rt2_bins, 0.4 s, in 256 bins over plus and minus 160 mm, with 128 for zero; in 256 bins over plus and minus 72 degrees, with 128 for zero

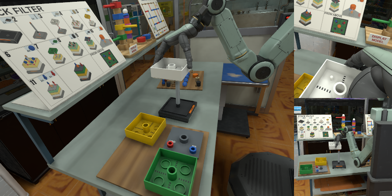R 585 326 267, -1 43 -90, 100 5 1, 115, tips 19 -18 145, 27 130 147, 5 128 149, -16 128 144. Base. Camera 316 914 494, 50 -70 -50, -85 -52 -12

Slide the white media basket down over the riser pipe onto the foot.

0 123 95 123 128 128 127 6 128 127 128 128 128 128 129 127 129 128 128 128 128 128 128
